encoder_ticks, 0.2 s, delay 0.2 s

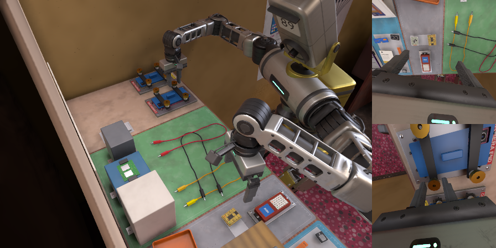R joints 83 75 -75 110 91 -98 -72, 390 -358 59, 0 0 -100, 96 28 0, 36. L joints 127 60 -99 106 -65 107 -132, 380 279 217, 0 0 -100, 0 -100 0, 110. Torso joints 281. Base. Camera 607 608 794, -19 -67 -71, -96 28 -1
2987,2902,1194,3302,3083,932,1234,36,3495,2729,922,3250,1304,3268,546,110,281,0,0,2048

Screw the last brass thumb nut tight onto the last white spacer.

2998,2902,1183,3302,3084,933,636,36,3496,2729,922,3249,1304,3268,546,110,280,0,0,2048
